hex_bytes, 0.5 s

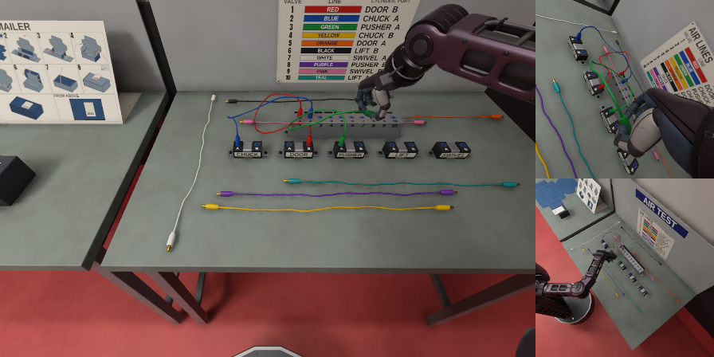R 222 335 456, 16 98 -10, -39 15 91, 3, tips 14 28 90, 15 49 91, 6 38 53, -9 36 47, -18 35 43. Base. Head 0 50. Camera 533, 0 77 64, 100 0 0

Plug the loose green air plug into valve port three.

8C47E57ED80D88A7C6FFF7F579A8427E985484480080080080280A7F4800800800800800800800800
